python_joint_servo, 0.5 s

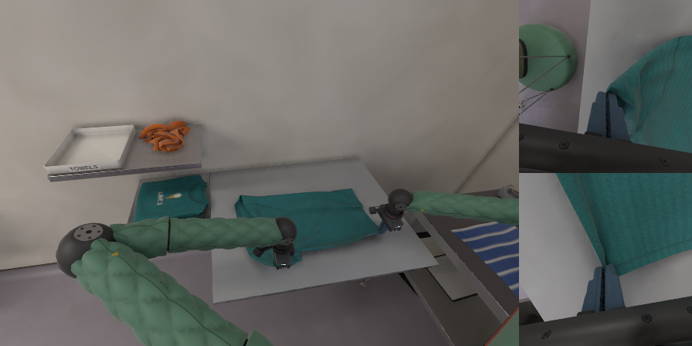R joints 86 60 -104 119 -101 76 -31, 645 -286 55, 0 0 -100, 100 4 0, 3. L joints 103 57 -119 139 82 -73 -9, 499 213 118, -3 0 -100, 100 0 -3, 2. Torso joints 699. Base. Camera 83 344 966, 73 -9 -67, -11 -99 2
right.servo_j([1.502, 1.042, -1.820, 2.083, -1.762, 1.318, -0.540])
right.gripper.move(0.003)
left.servo_j([1.791, 0.998, -2.070, 2.422, 1.430, -1.274, -0.157])
left.gripper.move(0.002)
torso.move(0.699)
base.move(0.000, 0.000, 0.000)

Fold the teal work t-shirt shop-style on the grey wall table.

right.servo_j([1.509, 1.039, -1.813, 2.077, -1.750, 1.327, -0.546])
right.gripper.move(0.002)
left.servo_j([1.818, 0.999, -2.052, 2.408, 1.452, -1.286, -0.167])
left.gripper.move(0.000)
